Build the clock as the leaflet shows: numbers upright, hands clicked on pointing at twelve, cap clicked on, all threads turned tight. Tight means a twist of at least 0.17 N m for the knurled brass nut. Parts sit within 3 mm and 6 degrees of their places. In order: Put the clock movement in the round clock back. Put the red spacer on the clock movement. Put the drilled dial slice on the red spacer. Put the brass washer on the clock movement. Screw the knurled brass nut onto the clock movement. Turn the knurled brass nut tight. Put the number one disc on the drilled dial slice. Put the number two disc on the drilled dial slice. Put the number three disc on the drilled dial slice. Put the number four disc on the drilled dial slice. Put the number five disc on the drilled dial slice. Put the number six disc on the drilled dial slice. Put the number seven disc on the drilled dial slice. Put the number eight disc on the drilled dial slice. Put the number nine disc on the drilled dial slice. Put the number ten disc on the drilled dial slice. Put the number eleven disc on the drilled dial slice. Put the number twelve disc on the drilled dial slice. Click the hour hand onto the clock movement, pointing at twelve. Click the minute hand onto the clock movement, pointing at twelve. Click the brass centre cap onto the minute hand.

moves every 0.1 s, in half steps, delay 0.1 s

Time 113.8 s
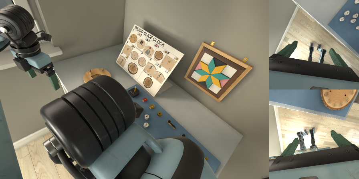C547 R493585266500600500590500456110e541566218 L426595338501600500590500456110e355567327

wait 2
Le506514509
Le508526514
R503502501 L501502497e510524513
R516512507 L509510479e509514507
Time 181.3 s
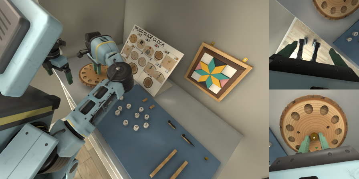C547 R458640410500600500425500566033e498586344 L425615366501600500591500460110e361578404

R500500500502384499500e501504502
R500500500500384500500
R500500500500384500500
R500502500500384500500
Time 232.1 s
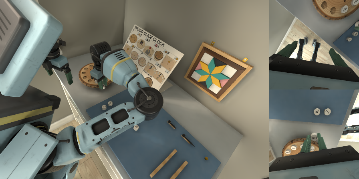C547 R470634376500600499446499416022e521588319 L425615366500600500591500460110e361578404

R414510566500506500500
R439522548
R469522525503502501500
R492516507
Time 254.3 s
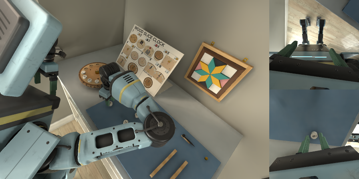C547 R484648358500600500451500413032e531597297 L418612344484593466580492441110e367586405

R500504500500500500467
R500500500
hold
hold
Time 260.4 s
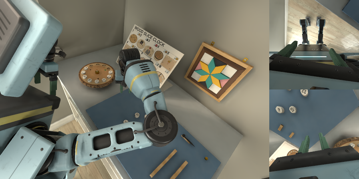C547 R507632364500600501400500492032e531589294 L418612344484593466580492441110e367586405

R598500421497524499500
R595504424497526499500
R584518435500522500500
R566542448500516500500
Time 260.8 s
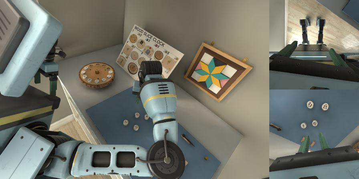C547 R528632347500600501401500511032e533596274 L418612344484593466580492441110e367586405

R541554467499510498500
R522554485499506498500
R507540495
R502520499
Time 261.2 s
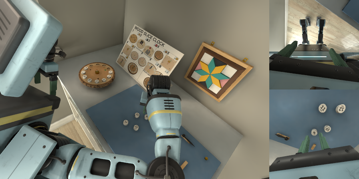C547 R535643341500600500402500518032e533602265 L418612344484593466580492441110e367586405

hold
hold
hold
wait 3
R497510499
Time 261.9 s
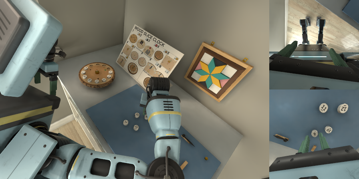C547 R536644341500600500402500518032e533602264 L418612344484593466580492441110e367586405

R495522498
R497528499
R500524500
R500514500
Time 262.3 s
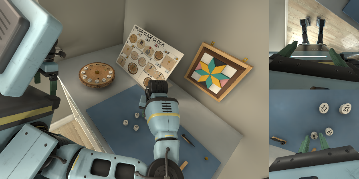C547 R535649341500600500402500518032e533603264 L418612344484593466580492441110e367586405

R500504500500500500467
R500500500
hold
hold
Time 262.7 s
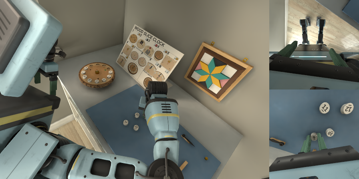C547 R535650341500600500402500518022e533604264 L418612344484593466580492441110e367586405

R500496500
R500480500
R497458503500498500500e500484506 Le499500498
R485428512500490500500e501472523
R472406526500478500500e502464538
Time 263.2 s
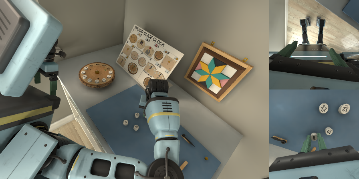C547 R535645341500600500402500518022e533602264 L418612344484593466580492441110e367586405

R445424552498456501500e502460566
R421456577498436501500e500458586
R407482591500426500500e495464597
R404494594502424499500e488470601
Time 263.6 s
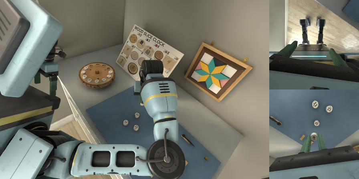C547 R524630351500600500401500487022e533594277 L418612344484593466580492441110e367586405

R403500592500424500500e482474602
R403500592501424502500e474478607
R403500592501424502500e465484608
R403502592503424501500e456486608
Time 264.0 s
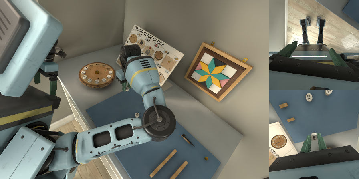C547 R503629372500600499425500434022e529588300 L418611344484593466580492441110e367586405

R403500592502422499500
R405500591502422499500
R405502591500424500500
R404500594501424502500
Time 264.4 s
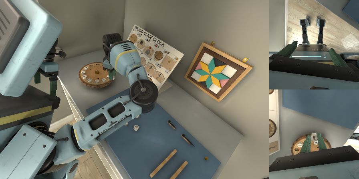C547 R481629391500600499474499404022e517586324 L418612344484593466580492441110e367586405

R404500594503424501500e408498592
R405500591503422501500
R405500591502422499500
R411504589502428499500
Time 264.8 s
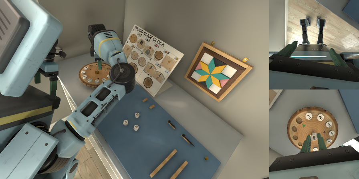C547 R460629411499600499531499405022e497586345 L418612344484593466580492441110e367586405

R434526567502446499500
R460546541502466499500
R487540520502484499500
R497524508
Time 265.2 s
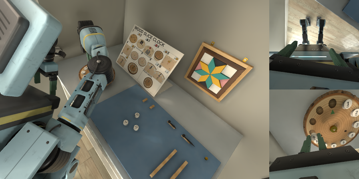C547 R445635426500600499567499426022e476590357 L418612344484593466580492441110e367586405

hold
R502502499
R502500499
hold
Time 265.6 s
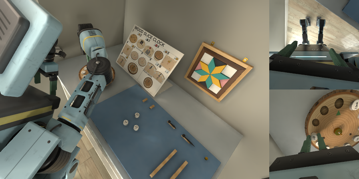C547 R444638427500600499569499427022e475592357 L418612344484593466580492441110e367586405

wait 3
R502504499
R502510499
R500512500
R500512500
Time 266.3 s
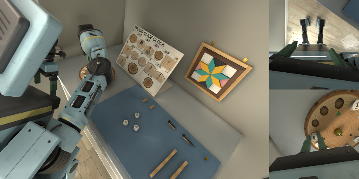C547 R445639427500600499568499427022e476592357 L418612344484593466580492441110e367586405

R500512500
R500512500
hold
hold
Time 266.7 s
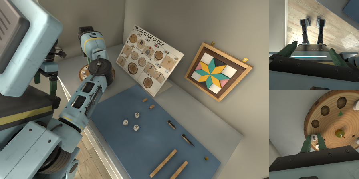C547 R445642427500600499568500427022e477594357 L418612344484593466580492441110e367586405

R500502500500500500510
hold
hold
hold
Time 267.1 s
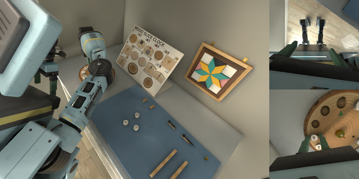C547 R445642427500600499568500427032e477594357 L418612344484593466580492441110e367586405

R500496500
R500482500
R502464495
R522454474
R548454449500504500500
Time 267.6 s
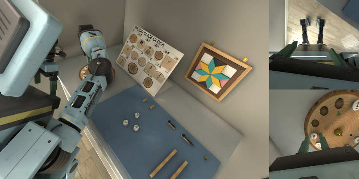C547 R445638426500600499568500427032e477592357 L418612344484593466580492441110e367586405

R572470426
R581490412501506502500e616490428
R585500406500506500500e610494420
R587500403500506500500e600500415
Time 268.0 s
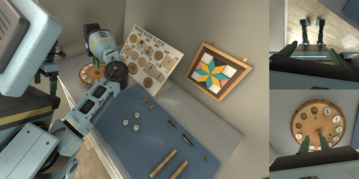C547 R458631412500600500566500425032e497588346 L418612344484593466580492441110e367586405

R587500403498506501500e589506411
R587502403498506501500e579508406
R587502403498506501500
R587500405498506501500
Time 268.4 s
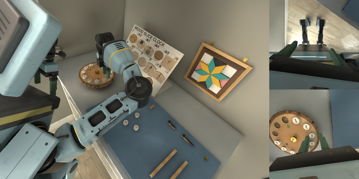C547 R477631391500600501563501422032e517589326 L418612344484593466580492441110e367586405

R587500405498504501500
R587502403498504501500
R587502403498506501500e535516387
R587502405499506498500e526518386
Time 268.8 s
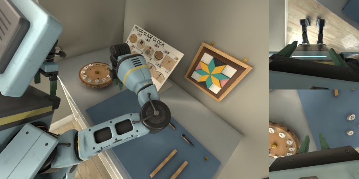C547 R496631371500600501560501420032e529593302 L418612344484593466580492441110e367586405

R587502405500506500500e517522386
R582508409498506501500e508524396
R568528426
R550550446499502498500
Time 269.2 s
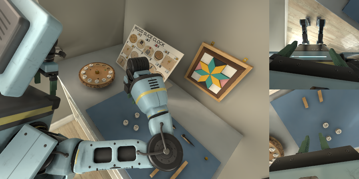C547 R515632350499600501556501417032e533597278 L418612344484593466580492441110e367586405

R528556467499502498500
R512550487
R505530496
R502510499
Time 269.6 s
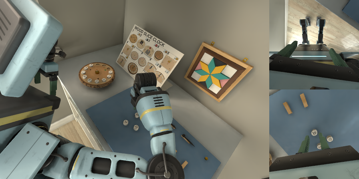C547 R522643342500600501555500416032e533603267 L418612344484593466580492441110e367586405

hold
hold
hold
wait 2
R500512500
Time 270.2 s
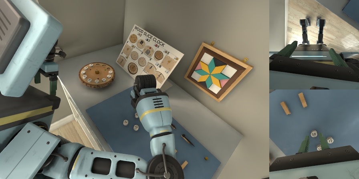C547 R522644342500600500555500416032e533603267 L418612344484593466580492441110e367586405

R498524501
R498528501
R500524500
R500514500
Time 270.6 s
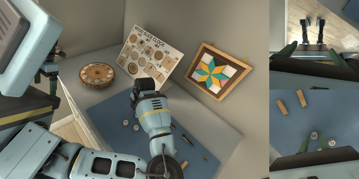C547 R522649342500600500555500416032e533604266 L418612344484593466580492441110e367586405

R500504500500500500468
hold
hold
hold
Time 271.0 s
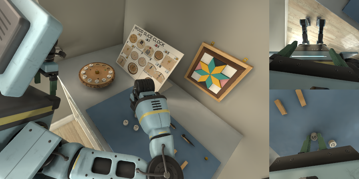C547 R522650342500600500555500416023e533604266 L418612344484593466580492441110e367586405

R500498500
R500482500
R499458503
R489426515
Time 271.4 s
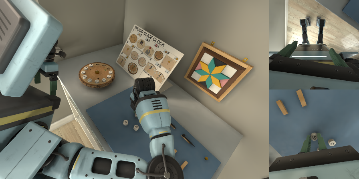C547 R522647342500600501555500416022e533604266 L418612344484593466580492441110e367586405

R476406531e501464551
R453424561498498501500e500454582
R432456589
R421484604500498500500
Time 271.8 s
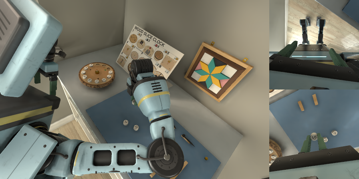C547 R514631352500600500555500417022e533597277 L418612344484593466580492441110e367586405

R420496607
R420500607502498499500e468476616
R418500608503496501500e456476618
R418500608e448480613
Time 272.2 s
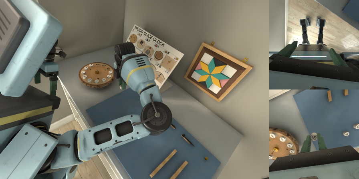C547 R497629375500600500557500418022e529591303 L418612344484593466580492441110e367586405

R419500610500498500500
R420500607502496499500
R418500608
R420500609502498499500
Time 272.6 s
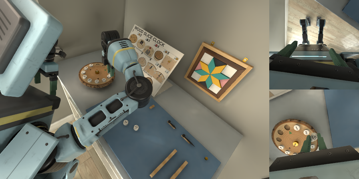C547 R479629399500600500559500419022e515588328 L418612344484593466580492441110e367586405

R422500606502498499500
R429502597
R438502587503498501500
R448512574
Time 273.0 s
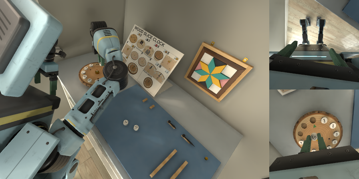C547 R462629420500600500560500420022e493588348 L418612344484593466580492441110e367586405

R460534557502498499500
R476548537
R492538518
R500518506
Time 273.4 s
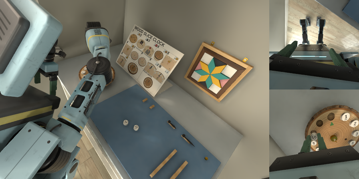C547 R454637431500600500561500420022e475591357 L418612344484593466580492441110e367586405

R502506499
hold
hold
hold
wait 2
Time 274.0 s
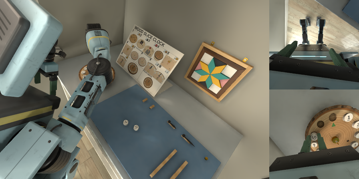C547 R454638431500600500561500420022e476593357 L418612344484593466580492441110e367586405

hold
R501506502
R503510501
R500512500
R500512500
R500512500
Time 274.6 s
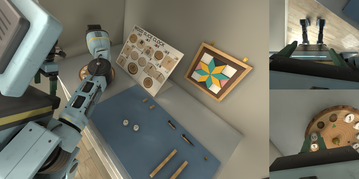C547 R454640431500600500561500420022e476594357 L418612344484593466580492441110e367586405

R500510500
R500506500
hold
hold
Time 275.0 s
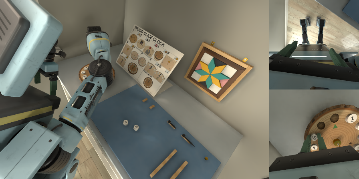C547 R454642431500600500561500420022e476595357 L418612344484593466580492441110e367586405

R500502500500500500510
hold
hold
hold
